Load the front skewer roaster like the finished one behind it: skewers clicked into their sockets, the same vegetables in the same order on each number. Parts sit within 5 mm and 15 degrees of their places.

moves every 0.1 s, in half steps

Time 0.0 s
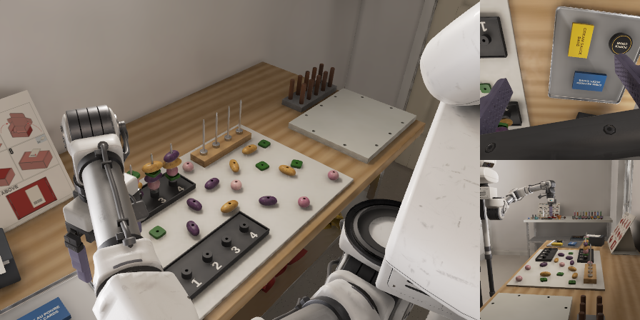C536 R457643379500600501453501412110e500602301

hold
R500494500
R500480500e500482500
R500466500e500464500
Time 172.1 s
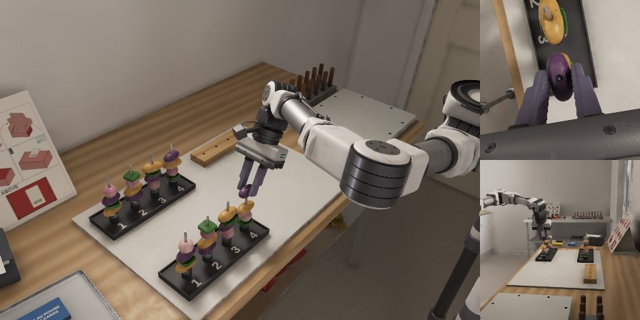C536 R514672456473591468424499565024e560606390

R500538502
R500518500
hold
hold
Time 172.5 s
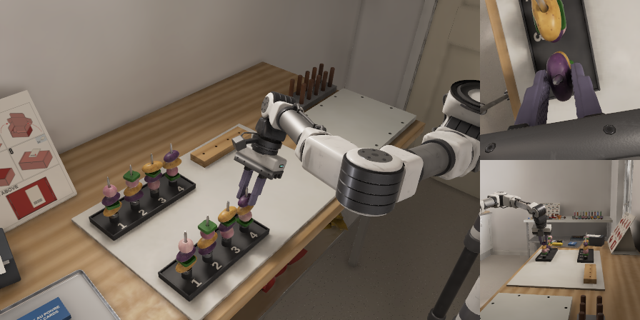C536 R514679456472591468424499565024e559609390

R500500500
R500500500500500500514
hold
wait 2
R500494500
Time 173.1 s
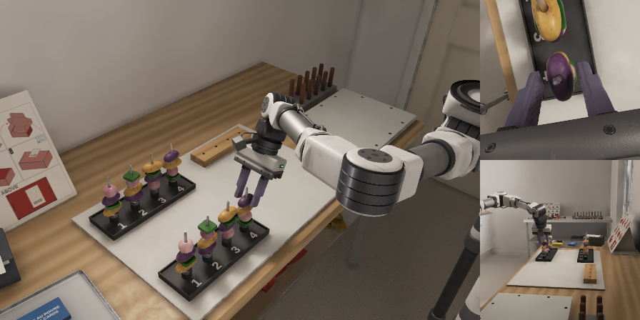C536 R514679456473591468424499565038e559609390

R502468504e504478502
R502438506e506462506
R500414504e510454505
R494402500e512454505
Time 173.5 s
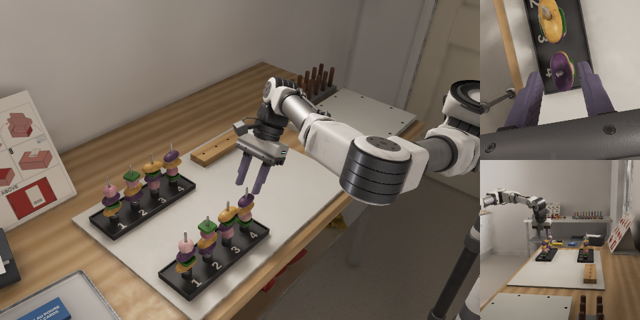C536 R514668457472591468424499565038e560603391

R482398495e514454503
R469402490e512460505
R454410481e510466505
R442420474e507474508
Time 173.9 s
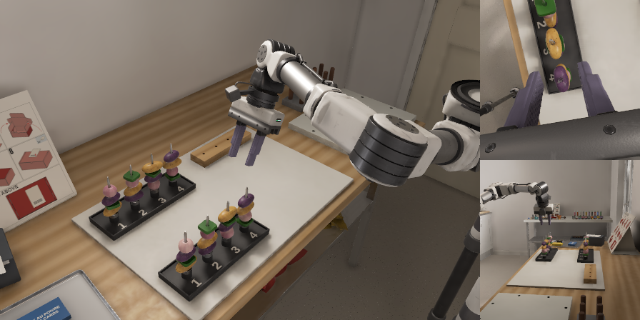C536 R508647455473591469424499565038e563594392

R429434467e503478510
R423450466
R429466469
R444480476
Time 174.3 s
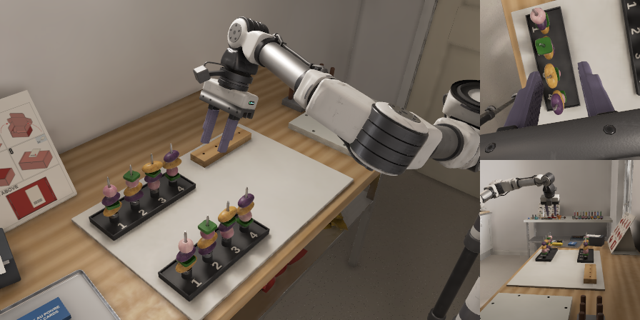C536 R493635447473591468424500564038e563591394

R469490486
hold
hold
hold
